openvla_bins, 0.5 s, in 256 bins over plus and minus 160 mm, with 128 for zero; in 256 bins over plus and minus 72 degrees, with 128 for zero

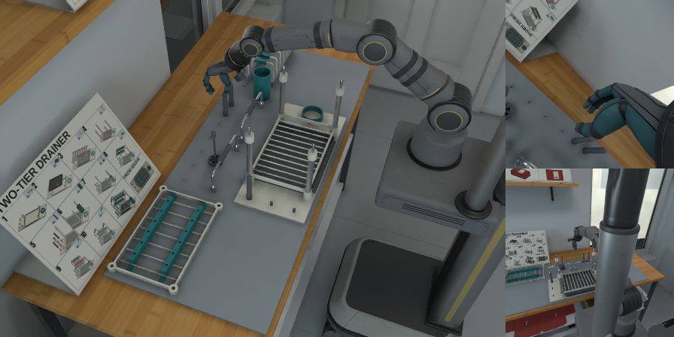R -100 -222 1514, 0 68 74, -93 -27 25, 27, tips 13 20 104, 20 59 105, 6 60 105. Base. Camera 1141, 0 -67 -74

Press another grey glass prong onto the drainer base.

134 116 177 128 128 128 86 128 128 128 128 128 128 128 128 128 128 128 128
